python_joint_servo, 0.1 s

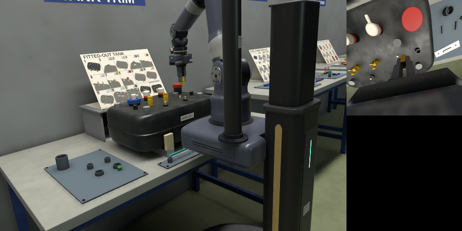R joints 17 20 97 0 62 -17, 427 -113 270, 0 -1 -100, 0 -100 1, 11. Torso joints 495. Base. Camera -521 791 447, 73 -64 -26, -67 -74 -7
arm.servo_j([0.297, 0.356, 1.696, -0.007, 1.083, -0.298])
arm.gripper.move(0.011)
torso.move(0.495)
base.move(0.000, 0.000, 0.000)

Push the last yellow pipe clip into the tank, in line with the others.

arm.servo_j([0.236, 0.358, 1.774, -0.001, 1.008, -0.240])
arm.gripper.move(0.000)
